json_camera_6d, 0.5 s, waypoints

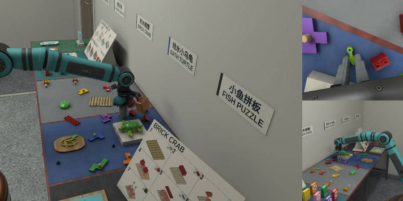R -148 75 1473, -8 87 49, 53 -38 75, 12. Camera 826, 8 -87 -50
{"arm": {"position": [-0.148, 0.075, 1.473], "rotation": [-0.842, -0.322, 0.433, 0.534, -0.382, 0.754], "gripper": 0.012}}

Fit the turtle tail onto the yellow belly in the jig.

{"arm": {"position": [-0.189, 0.062, 1.399], "rotation": [-0.945, -0.222, 0.241, 0.318, -0.448, 0.835], "gripper": 0.008}}
